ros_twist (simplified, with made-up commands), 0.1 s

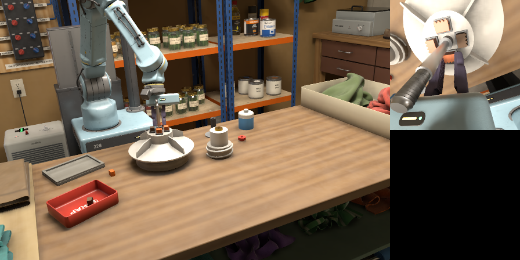R 524 104 122, 32 -12 -94, -36 -93 0, 16. Base. Camera 1591 -224 521, -86 37 -37, 42 91 -6

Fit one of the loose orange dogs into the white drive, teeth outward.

twist: {linear: {x: 0.000, y: 0.000, z: 0.000}, angular: {x: 0.00, y: 0.00, z: 0.00}}
gripper: {position: 0.027}
cmd_vel: {linear: {x: 0.000, y: 0.000}, angular: {z: 0.00}}
